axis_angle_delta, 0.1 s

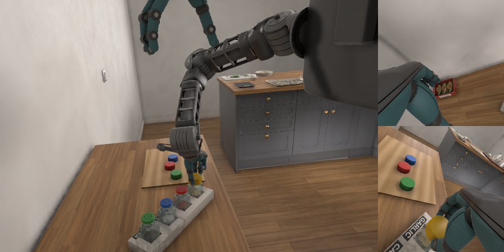R 303 -370 101, 0 0 -100, -72 -70 0, 38, tips 13 21 124, 24 74 125, 6 75 125, -10 42 56. L 455 -59 573, 0 0 -100, -100 0 0, 96, tips 15 12 123, 21 -106 124, 4 -106 125, -13 -107 122. Base. Camera 639 349 591, -39 -85 -35, -90 43 -6

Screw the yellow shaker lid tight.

right position: 0.0 -0.1 -0.1; rotation: 0.00 0.00 -1.00 28.0; gripper: 2.4; thumb: 0.5 3.2 -1.0; index: -0.2 -1.8 -0.4; middle: 0.0 -1.7 -0.5; ring: 0.0 0.0 0.0
left position: 0.0 0.0 0.0
base: 0.0 0.0 0.0
